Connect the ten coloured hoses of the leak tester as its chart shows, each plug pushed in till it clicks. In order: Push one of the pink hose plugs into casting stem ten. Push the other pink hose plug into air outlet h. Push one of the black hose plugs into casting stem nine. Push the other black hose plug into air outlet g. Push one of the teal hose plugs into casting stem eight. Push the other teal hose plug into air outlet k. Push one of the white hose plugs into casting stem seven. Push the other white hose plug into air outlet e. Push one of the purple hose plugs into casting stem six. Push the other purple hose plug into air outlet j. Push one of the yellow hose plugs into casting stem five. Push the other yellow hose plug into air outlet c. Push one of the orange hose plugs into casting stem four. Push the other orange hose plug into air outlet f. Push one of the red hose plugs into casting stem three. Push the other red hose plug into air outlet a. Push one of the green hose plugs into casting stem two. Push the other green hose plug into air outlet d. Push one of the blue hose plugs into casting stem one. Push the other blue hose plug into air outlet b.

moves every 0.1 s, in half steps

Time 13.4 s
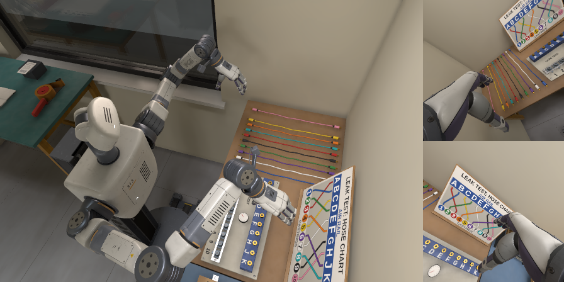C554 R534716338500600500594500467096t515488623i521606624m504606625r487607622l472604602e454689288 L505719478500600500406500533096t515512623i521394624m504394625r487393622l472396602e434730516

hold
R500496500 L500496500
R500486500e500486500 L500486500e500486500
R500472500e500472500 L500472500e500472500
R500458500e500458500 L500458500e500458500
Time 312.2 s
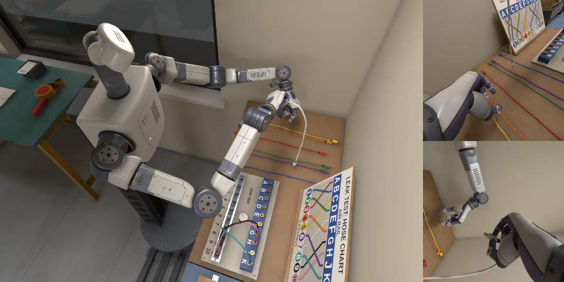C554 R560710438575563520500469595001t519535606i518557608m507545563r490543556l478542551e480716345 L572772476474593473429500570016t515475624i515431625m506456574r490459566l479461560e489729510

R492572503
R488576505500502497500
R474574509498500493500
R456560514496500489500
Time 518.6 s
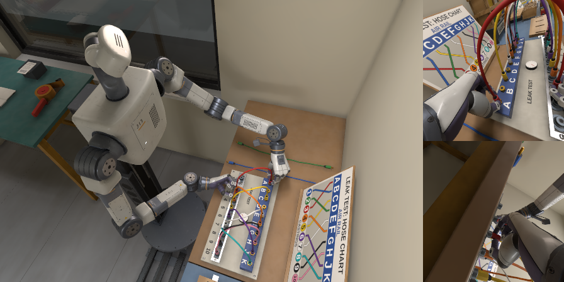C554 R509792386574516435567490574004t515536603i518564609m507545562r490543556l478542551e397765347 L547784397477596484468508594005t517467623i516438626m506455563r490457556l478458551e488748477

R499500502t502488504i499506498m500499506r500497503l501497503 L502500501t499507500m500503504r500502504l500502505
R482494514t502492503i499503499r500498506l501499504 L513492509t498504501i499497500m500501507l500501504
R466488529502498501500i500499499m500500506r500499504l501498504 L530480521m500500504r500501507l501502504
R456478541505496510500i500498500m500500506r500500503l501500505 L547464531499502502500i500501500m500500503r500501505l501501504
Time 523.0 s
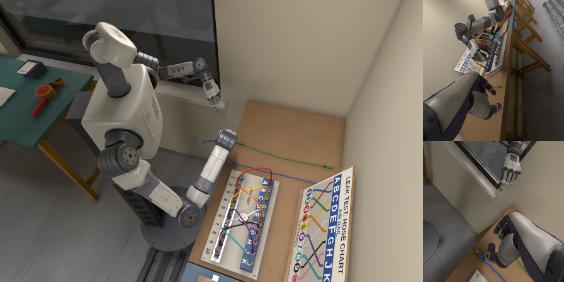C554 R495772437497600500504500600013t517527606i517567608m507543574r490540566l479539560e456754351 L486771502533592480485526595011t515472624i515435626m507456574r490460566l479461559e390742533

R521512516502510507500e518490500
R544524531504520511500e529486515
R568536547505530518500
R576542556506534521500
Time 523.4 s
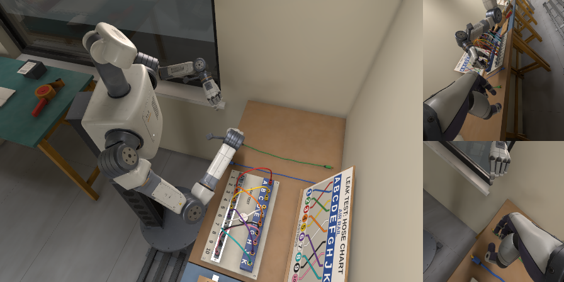C554 R504777444488599503518499598013t517527606i517567608m507543574r490540566l479539560e460752354 L486771501533592480485526595011t515472624i515435626m507456574r490460566l479461559e390742533

R577544557506536521500
R573540553505534518500
R564536546505532515500
R555530540505526512500
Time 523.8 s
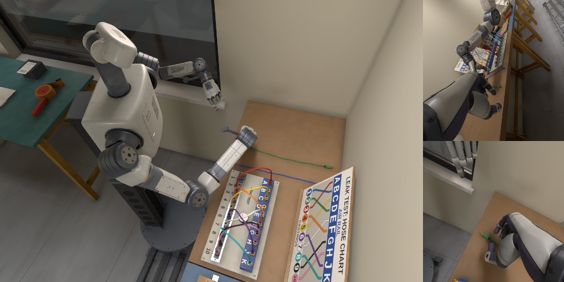C554 R517784454477597510539500592013t517527606i517567608m507543574r490540566l479539560e464751367 L486771502533592480485526595011t515472624i515435626m507456574r490460566l479461559e390742533

R545526534504522511500e519484536
R536520526503518508500e524480518
R522512514e517484505
R509504505502504501500
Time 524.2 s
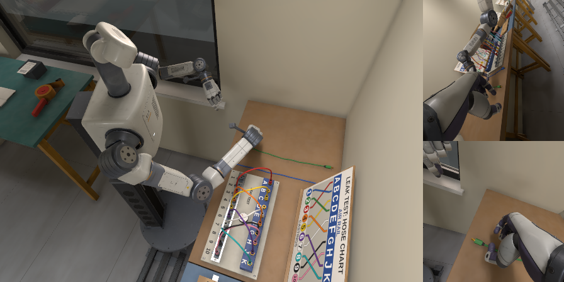C554 R522788459473595514548501588013t517527606i517567608m507543574r490540566l479539560e468747372 L486771502533592480485526595011t515472624i515435626m507456574r490460566l479461559e390742533

hold
hold
hold
R486522507e498502490
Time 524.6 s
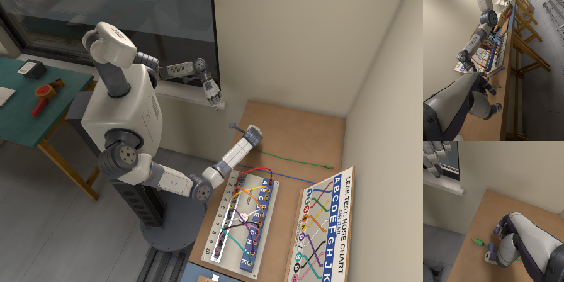C554 R522788459473595515548500588013t517527606i517567608m507543574r490540566l479539560e468747372 L486771502533592480485526595011t515472624i515435626m507456574r490460566l479461559e390741533

R472544513e492508488
R467556516500502500500e484514494
R471550515e480516504
R482544508e489506501
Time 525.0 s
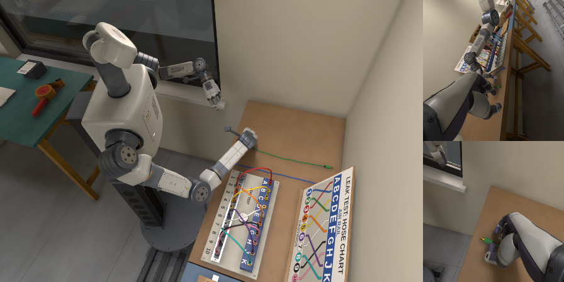C554 R517798462473595515549500587013t517527606i517567608m507543574r490540566l479539560e466749371 L486771502533592480485526595011t515472624i515435626m507456574r490460566l479461559e390742533

R492542503e501498496
R500534500e505496497
R500526500e502500501
R500516500
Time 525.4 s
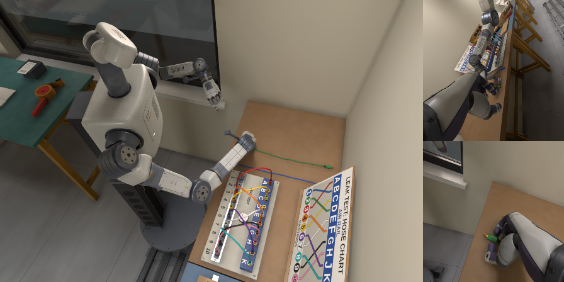C554 R516804462473595515549500587013t517527606i517567608m507543574r490540566l479539560e466749371 L486771502533592480485526595011t515472624i515435626m507456574r490460566l479461559e390742533

R499512502
hold
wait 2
Rt500505500i501495500 Lt500504500i500496500
hold
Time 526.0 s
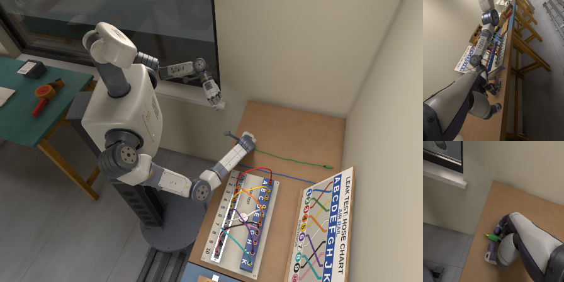C554 R516805462473595515549500587012t517528606i517566608m507543574r490540566l479539560e466749372 L486771502533592480485526595012t515472624i515434626m507456574r490460566l479461559e390742533

Ri501495500
Ri500495500
Rt500501500i500495500
Rt500502500i500495500
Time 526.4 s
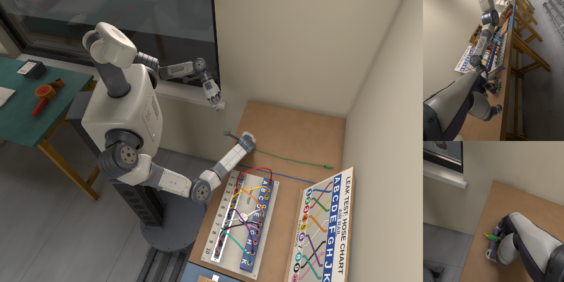C554 R516805462473595515549500587005t518532606i518559608m507543574r490540566l479539560e466749371 L486771502533592480485526595017t515475624i516431626m507456574r490460566l479461559e390742533

Ri500499500
Rt501509495i502491494m500500499r500500499l500500499
Rt502519488i504482487m500500497r500500497l500500497
Rt503522486i505479484l501500497
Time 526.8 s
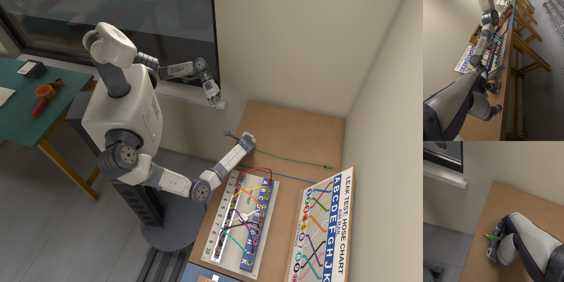C554 R516805462473595515549500587000t518535605i519557607m507543572r490540564l478539558e466749371 L486771502533592480485526595017t515475624i516431626m507456574r490460566l479461559e390742533

R500488500t502517491i503483489m500500497r500500497 L508500497
R500464500t502513494i503486493m500500497r500500497l501501497 L521500489500496503500
R502438491501496493500t501510495i502488494m500500497 L537500482499494504500
R504420480500492484500m500500497r500500497 L548500476499492507500
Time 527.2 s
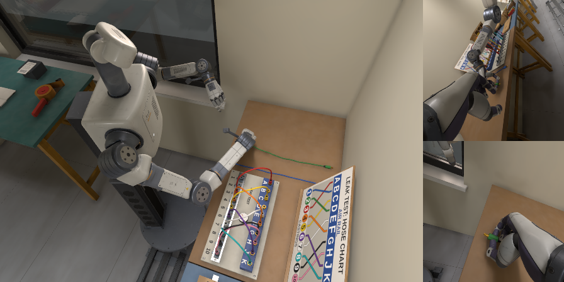C554 R516797461476596515547499588001t518534605i518557608m507543568r490540561l479540555e467749369 L491771499532593480483526595017t515476624i516431626m507456574r490460566l479461559e394743534

R504416466500486476500t501511494m500500497r500500497l500500498 L559500472499492507500
R506418457501484472500t502514493i503485491m500500497l500500498 L566500467501490508500
R505422451499482467500t502517491i504483489m500500497r500501497l500500498 L570500466501488508500
R507426450501480466500t502519489i504481487m500501498l500501498 L570500466499488510500
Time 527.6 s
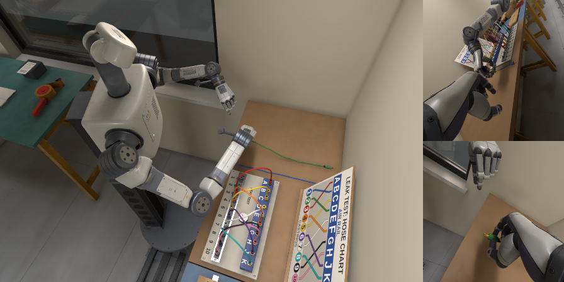C554 R518781453494599513537490592000t518535605i519557607m507543564r490541558l479540552e468747358 L504772493528594482474525593017t515476624i516431626m507456574r490460566l479461559e407745535

R505426451499478465500t503522487i505479485m500501498 L571498464498488509500
R507426450501480466500t504524484i506477482m500501499r499501499 L573498466498488509500
R505428451501480466500t503522487i505479485m500501499l500501499 L571500464499488507500
R504434450501480466500t503519489i504481488r499501499 L571500464499490507500
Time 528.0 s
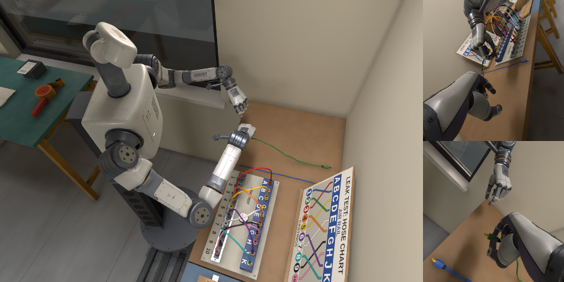C554 R520767443516598514520483596001t518535605i519557607m507545563r490542556l478542551e469743346 L518772486523596483466524591017t515476624i516431626m507456574r490460566l479461559e422748534

R505436449499480465500t502515492i503484491m500501499r500501499 L573500463499490507500
R505440449499480465500t501511494i502488493 L573498466501488508500e577512464
R507446450501480466500r500502499 L571500464499488510500
R507450450502480464500r500501500 L571500464498488509500
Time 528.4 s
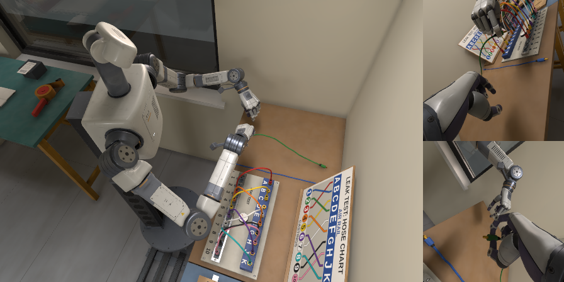C554 R522755433537591518502480598000t516535605i526556608m507546562r490543555l478542550e468738334 L532772479518597484458522588017t515476624i516431626m507456574r490460566l479461559e437750527

R507454447502482464500t503512493i496487491 L571500464499488507500
R505458449501482466500 L571498464499488507500
R505462449499480465500t505511495i496488492 L571498464501490508500
R508466448499480465500 L573500466499490510500
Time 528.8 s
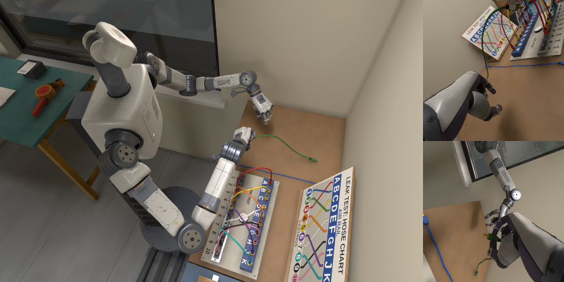C554 R524746423555580524485481597002t517535605i520557608m507546562r490543556l478542550e465733322 L546772473513598484450520584017t515476624i516431626m507456574r490460566l479461559e452749520

R508470448501480466500t504511495i501487492 L573500466501488508500
R508472448501480466500 L573500466499488507500
R508472448501480463500 L570500466499488507500
R508472448501480463500 L567500466499490507500
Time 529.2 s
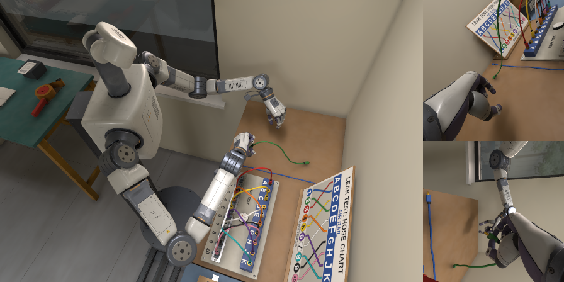C554 R526740414569565533468487594002t520534606i518557608m507546562r490543556l478542550e459728311 L560772466508598484443517580017t515476624i516431626m507456574r490460566l479461559e465746511

R508474448501480466500 L563500468499490507500
R510474450501482466500 L559500472499490507500
R510478453501484469500 L552500477500492506500
R507484458500484470500 L545500479500492506500
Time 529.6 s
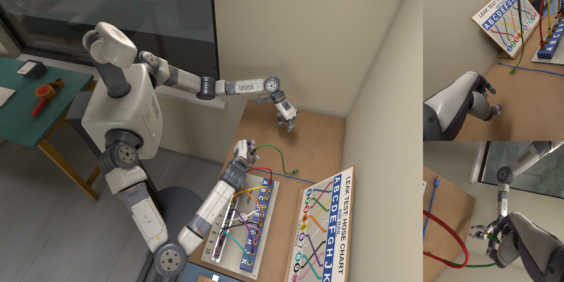C554 R528735404577548542455495589002t520534606i518557608m507546562r490543556l478542550e452723303 L571772461504599484437515576017t515476624i516431626m507456574r490460566l479461559e476740503

R506498466500486476500 L538500481500494503500
R506512476500488482500 L533500484500494503500
R505518483501494487500 L525500490
R502512491
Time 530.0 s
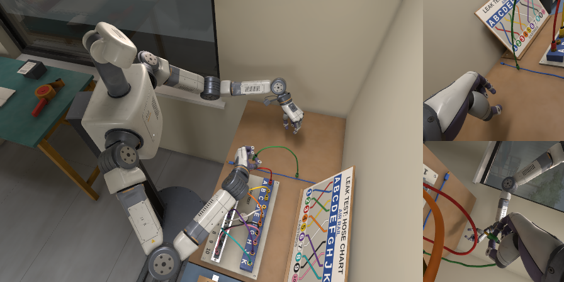C554 R529736400579539547449500586002t520534606i518557608m507546562r490543556l478542550e447724301 L577772458502599484435513574017t515476624i516431626m507456574r490460566l479461559e482736498

L504500498
hold
Rt500512494
hold
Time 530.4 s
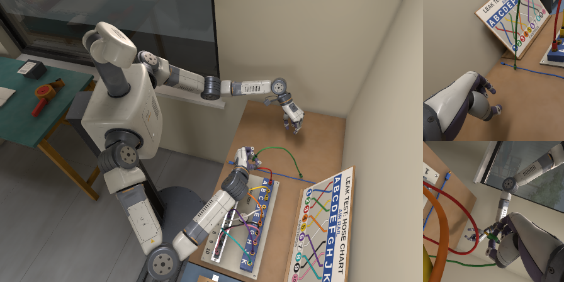C554 R529736400579539547449500586002t520534606i518557608m507546562r490543556l478542550e447725301 L577772458503599484435514574017t515476624i516431626m507456574r490460566l479461559e482735498

hold
hold
hold
L499500502
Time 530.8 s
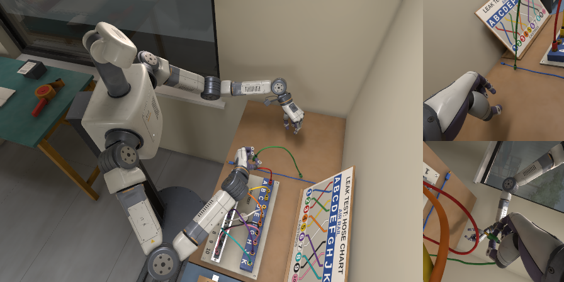C554 R529736400579539547449500586002t519534606i518557608m507546562r490543556l478542550e447725301 L577772458503599484435514574017t515476624i516431626m507456574r490460566l479461559e482735498

hold
hold
hold
hold
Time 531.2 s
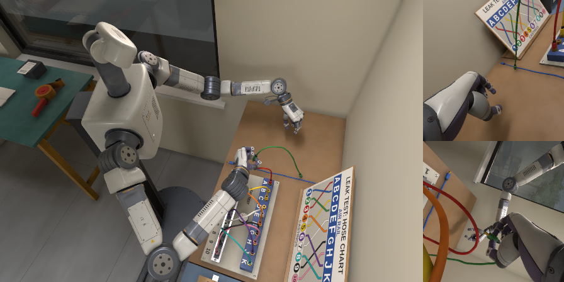C554 R529736400579539547449500586002t519534606i518557608m507546562r490543556l478542550e447725301 L577772458503599484435514574017t515476624i516431626m507456574r490460566l479461559e482735498

hold
hold
hold
hold
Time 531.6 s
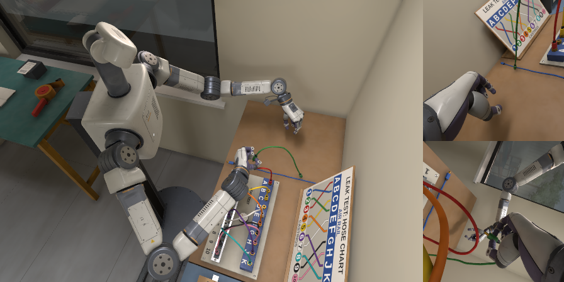C554 R529736400579539547449500586002t519534606i519557608m507546562r490543556l478542550e447725301 L577772458503599484435514574017t515476624i516431626m507456574r490460566l479461559e482735498

hold
hold
L500508482494488498500
L501518463488476495500
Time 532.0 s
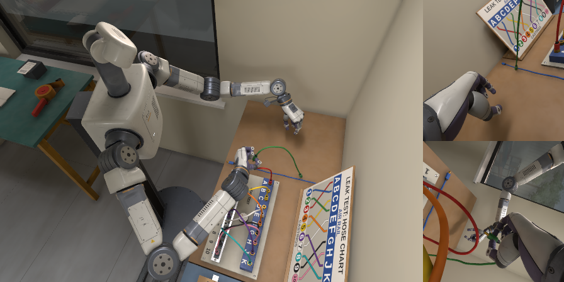C554 R529736400579539547449500586002t519534606i519557608m507546562r490543556l478542550e447725301 L577773456504598482431516571017t515476624i516431626m507456574r490460566l479461559e482736498

Rt500511495 L499528446484468494500
L499526441481466491500e462546477
L499528438481464491500e462540485
L497530436480464490500e464534492
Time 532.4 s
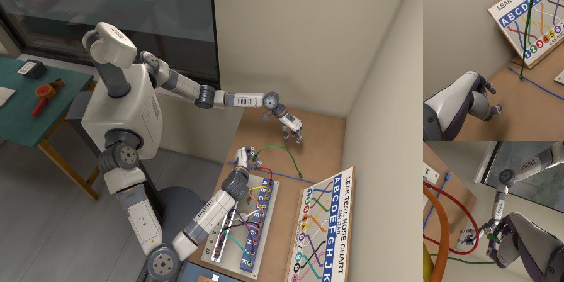C554 R529736400579539547449500586002t519534606i519557608m507546562r490543556l478542550e447725301 L577778444514595473418527551017t515476624i516431626m507456574r490460566l479461559e474745494

L500530436480464490500e470528489
L497530436480464490500e467532471
L499528438481464491500
L499530438483466493500
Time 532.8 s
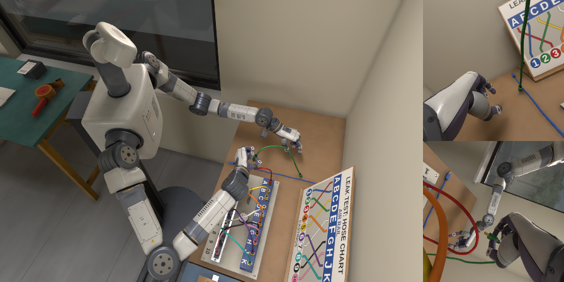C554 R529736400579539547449500586002t519534606i519557608m507546562r490543556l478542550e447725301 L578783431528590465411537525017t515476624i516431626m507456574r490460566l479461559e468751488

L505536437485470492500
L510542437490478494500e489506421
L518546441494488498500e515488447
L519544448e532476467
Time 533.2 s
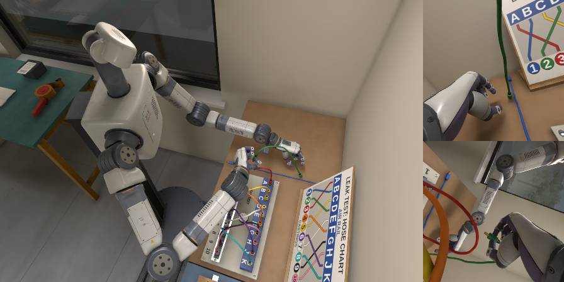C554 R529736399579539547449500586002t519534606i519557608m507546562r490543556l478542550e447725301 L580791419535586463410541511017t515476624i516431626m507456574r490460566l479461559e466753474

L517532454e532474475
L511520457e528476474
L508510464e520482477
L504508474e513486479
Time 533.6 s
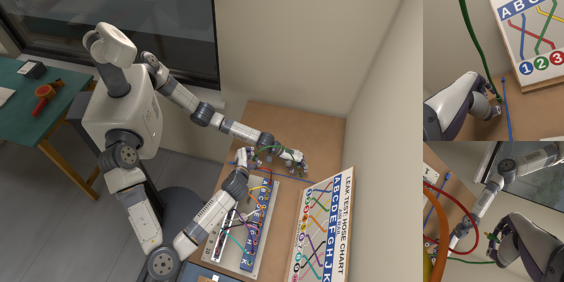C554 R529736400579539547449500586002t519534606i519557608m507546562r490543556l478542550e447725301 L582795411535586463410541511017t515476624i516431626m507456574r490460566l479461559e471748469

L502502486e508492488
Le501496496
hold
hold
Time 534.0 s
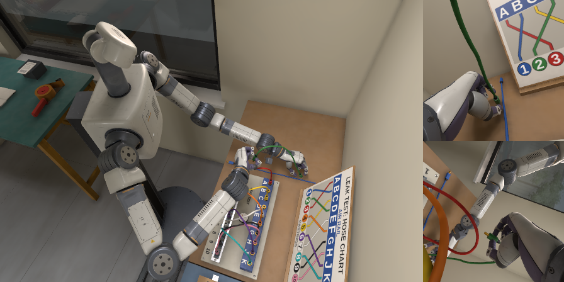C554 R529736400579539547449500586002t519534606i519557608m507546562r490543556l478542550e447725301 L583795410535586463410541511017t515476624i516431626m507456574r490460566l479461559e472747467

hold
hold
hold
L501502498
hold
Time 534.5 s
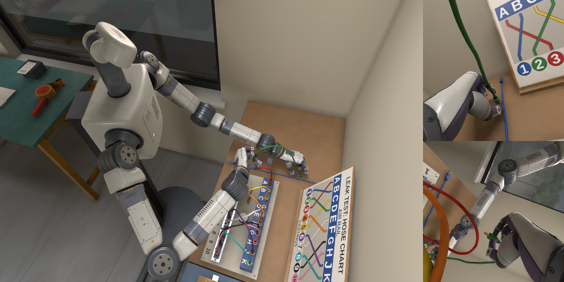C554 R529736400579539547449500586002t519534606i519557608m507546562r490543556l478542550e447725301 L583796410535586463410541511017t515476624i516431626m507456574r490460566l479461559e472747467

hold
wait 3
Lt500494500i499505500
hold
Lt500494500i500506500
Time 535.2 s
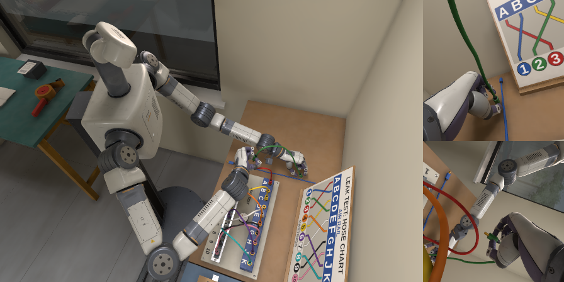C554 R529736400579539547449500586002t519534606i519557608m507546562r490543556l478542550e447725301 L583796410535586463410541511011t515472625i515434626m507456574r490460566l479461559e472747467

Lt500495500i501506500
Lt500495500i501506500
Lt500495500i501506500
Lt500495500i501506500
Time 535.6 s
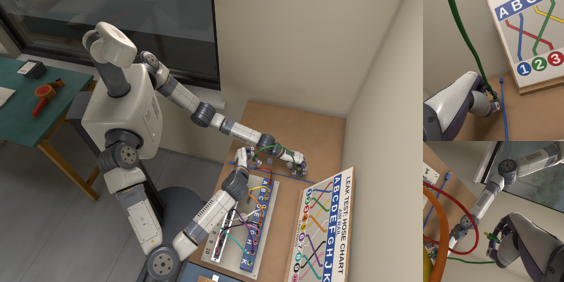C554 R529736400579539547449500586002t519534606i519557608m507546562r490543556l478542550e447725301 L583796410535586463410541511003t515467625i516440626m507456574r490460566l479461559e472747467

Lt501493498i501508498m500500499
Rt500511495 L500500500t501486495i502515494m500500497r500500497l500499498
Lt502480492i503520491l501500497
Lm500500497r500500497l501500497
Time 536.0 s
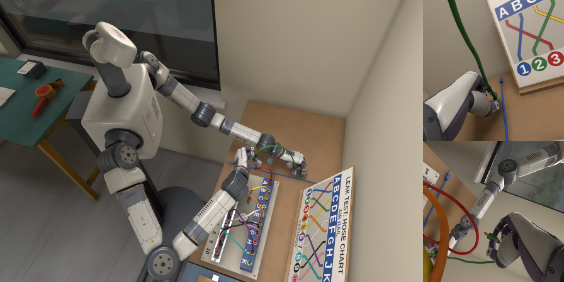C554 R529736400579539547449500586002t518534606i519557608m507546562r490543556l478542550e447725301 L583795410535586463410541511001t515466624i516442626m507456572r490460564l479461558e472747467

Lt503478492i504520492m500500497r500500497l501499497
Lm500500497r500500497l501500498
Lm500500497r500500497l500500498
Li498521491m500500497r500500497l500500498
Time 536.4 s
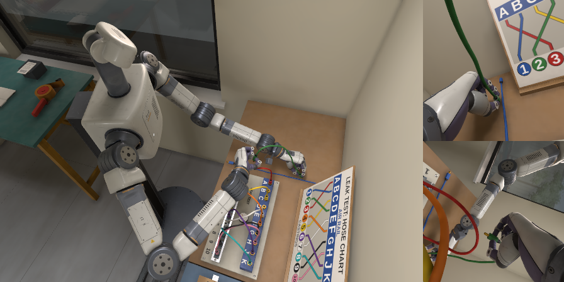C554 R529736400579539547449500586002t518534606i519557608m507546562r490543556l478542550e447725301 L583795410535586463410541511000t512463624i523443626m507456569r491460560l479461555e472747467

Lt507481493m500500497l500500498
hold
Lt510481493i496521490m500500497r499499498l500499498
hold
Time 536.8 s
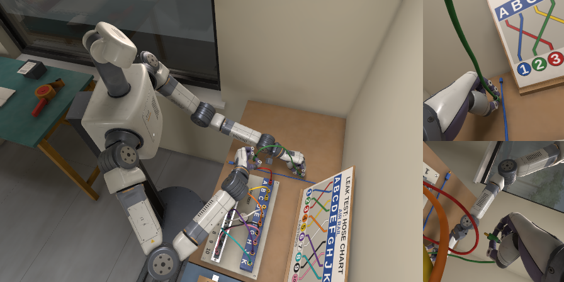C554 R529736400579539547449500586002t518534606i519557608m507546562r490543556l478542550e447725301 L583795410535586463410541511000t511463624i523444626m507456565r490460558l479460552e472747467

R499502504 L500494500t512481493i497521490m500499498
R494506522500498500500 L500474500t512480492r500499499l500499499e498504514
R486512543501496498500 L499450504e499506531
R479520567503496497500 L493424517502502501500t505478492i503518493m500500499r500498499
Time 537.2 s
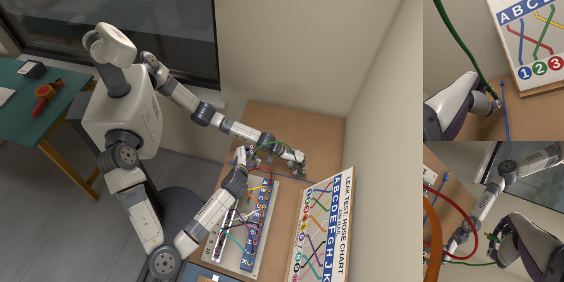C554 R528737403579538548448500586002t518534606i519557608m507546562r490543556l478542550e448726302 L583791410535586464410541511001t522466625i516443625m507455563r490458556l478459551e472747469

R471526584501496496500 L484408536500506506500
R467530598501494496500e528534544 L475396555501512508500t497479492
R463532606503494497500e530538553 L469394569502516510500i504520492
R462534610503494497500e527548563 L462398579502520513500
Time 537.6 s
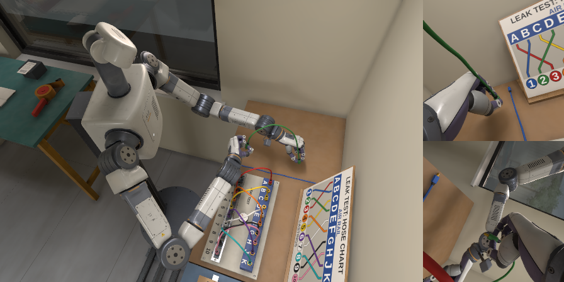C554 R522743421578536551445500584002t518534606i519557608m507546562r490543556l478542550e453733311 L578772419529588463409537517001t522464624i516442626m507455562r490457556l478459551e472748485

R462534613503494497500e520556574 L457406588502522515500e507474604
R462534610504492495500t501513494i503486491e514558581 L454422598502524515500t498481492i500522490
R462534610504492495500t501512494i503487491 L450436608502526515500
R463534609503494497500t501513494i503486491 L447458618503526518500t503481493i496523489
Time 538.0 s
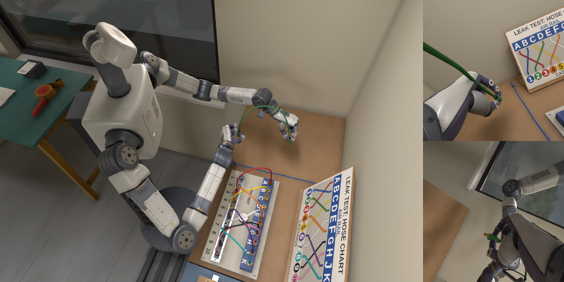C554 R514750443577532556441500581002t517534606i519557608m507546562r490543556l478542550e456744326 L569756438515591461409528531000t513462623i530446625m507455562r490457556l478459551e472742506

R464532607501494496500t501511495i503487492 L445472620504526520500t510482493i491521489
R465532603503494497500 L448482617503526518500t503492497i495506497
R469530593503494497500t502514492i503485490 L452484609503526518500t506492497i500508496
R471526581503496497500t502517490i504483488e489530573 L457486598502524515500t506506504i498489504m499501513r500503510l501502509
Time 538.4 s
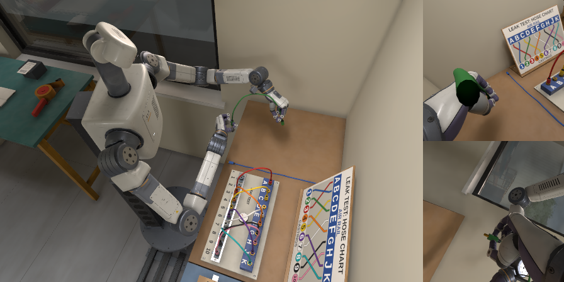C554 R507756464575530559438500579002t517534606i519557607m507546562r490543556l478542550e456752343 L557752460498593462413517547000t509453620i518454622m507456562r490457556l478459551e467736524

R475522571501496496500t502514492i503485490e487524563 L462486586502520513500t506505505
R478518561503496497500t502512494i503486491e489518555 L468490570501516511500
R483516549t502511495i502488492e496512541 L474490557501512508500t504499502
R489510528e497506524 L487494533500508506500t501495500
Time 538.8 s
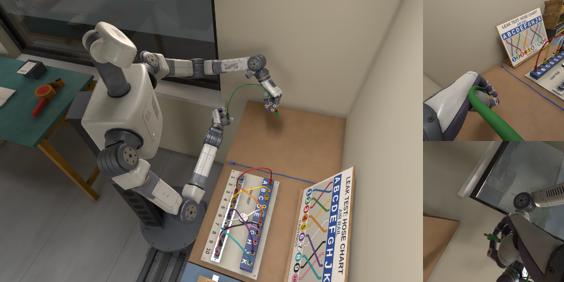C554 R503760476574527561436500577002t517534606i519557607m507546562r490543556l478542550e454756354 L550750474487592464418510557000t514458625i517441626m506458572r490460566l479461560e464731532

Re499502510 L497498513t501495499i500504499m500499502
Lt501491496i501512496m500499500r500499499l500500499
R500500497 L500500497t502485493i502519493m500499498r500500497l500500497
Lt502483492i503522491m500500497
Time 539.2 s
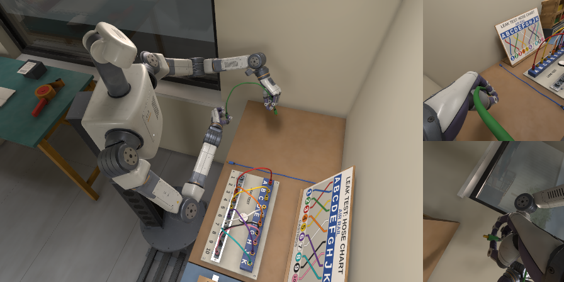C554 R502760478574528561436500577002t516534606i522556607m507546562r490543556l478542550e454756355 L549750476485592465419509558000t515453623i516443625m506457571r490460565l479461558e464731533

Lm500500497r500500497l501500497
L500500503m500500497r500500497l501499498
Lm500500497r500500497l501499498
Rt504511494 Lm500500497r500500497l500500498
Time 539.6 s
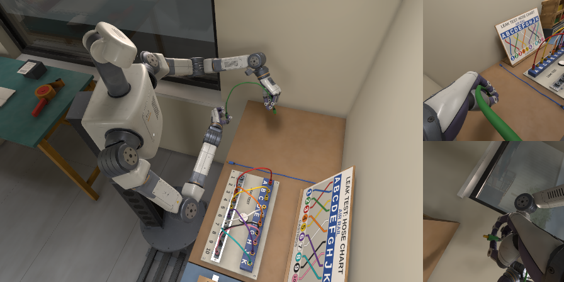C554 R502760478574528561436500577002t516534606i522556607m507546562r490543556l478542550e454756355 L549749476485592465419509558000t515453623i519445625m506457568r490460561l479460555e464731533

Lm500500497r500499497l500500498
Lm500500497l500500498
Lm500499497r500499498l500499498
Lr500499498l500499498
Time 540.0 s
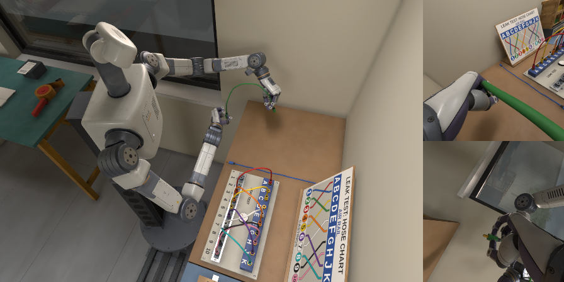C554 R502760478574528561436500577002t517534606i522556607m507546562r490543556l478542550e454756355 L549749476485592465419509558000t515453623i519445625m507457564r490459558l479460553e464730533

Lm500499499
Lm500499499r499499499l500499499
Lr499499499
Lr500498499
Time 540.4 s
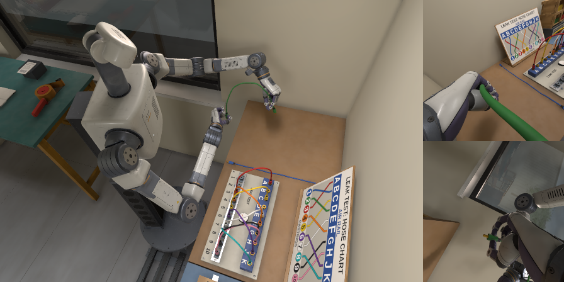C554 R502760478574528561436500577002t517534606i522556607m507546562r490543556l478542550e454756355 L549749476485592465419509558000t515453623i519445625m507455563r490458556l478458551e464730533

hold
Rt504512494 Lr500499500
hold
hold
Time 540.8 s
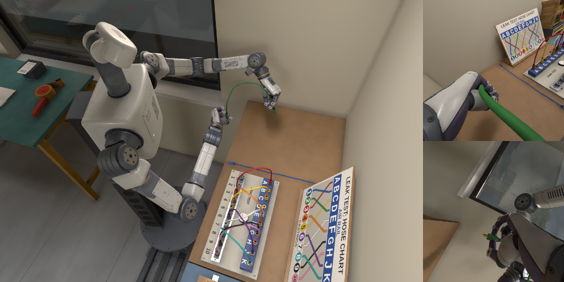C554 R502760478574528561436500577002t518534606i522557607m507546562r490543556l478542550e454756355 L549749476485592465419509558000t515453623i519445625m507455563r490457556l478458551e464730533

hold
hold
hold
hold
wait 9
